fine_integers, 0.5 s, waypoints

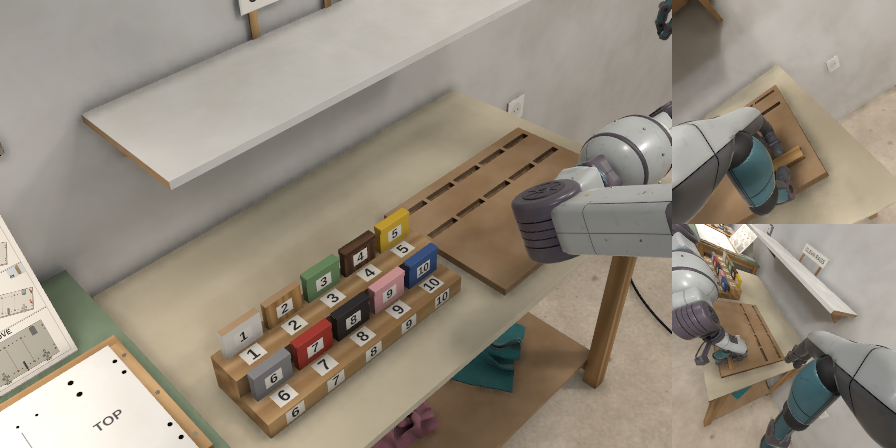R 508 -531 1081, 0 0 -100, 83 55 0, 119, tips 21 -14 152, 30 130 154, 6 130 155. L 556 -309 776, 0 0 -100, -99 12 0, 6, tips 24 -38 133, 27 -75 134, 9 -54 90. Base. Camera 98 1066 1824, 53 -55 -64, -75 -66 -7
50752,-53082,108056,14888,27647,66,11900,2133,-1361,15190,2992,12961,15359,576,13027,15451,55616,-30908,77586,-20814,23500,-39,596,2438,-3820,13251,2690,-7488,13395,881,-5424,8950,0,0,0

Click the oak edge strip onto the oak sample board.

50762,-53090,108074,14885,27646,66,11900,2124,-1353,15192,2996,12954,15362,572,13023,15453,55531,-30884,79729,-20805,23507,5,0,2487,-4317,13102,2744,-7036,13327,882,-5426,8182,1,0,0
